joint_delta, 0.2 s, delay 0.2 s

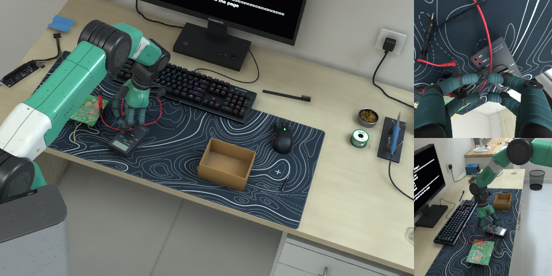R joints 56 73 65 13 58 117, 400 -427 56, 1 33 -94, -100 3 0, 12, tips 18 -14 129, 18 14 129, -18 14 129, -18 -14 129. Torso joints 877. Camera -863 123 1581, 55 -37 -75, -45 -89 11

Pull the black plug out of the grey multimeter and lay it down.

R497511494497490496501t500500501i500501501m500501501r500499501
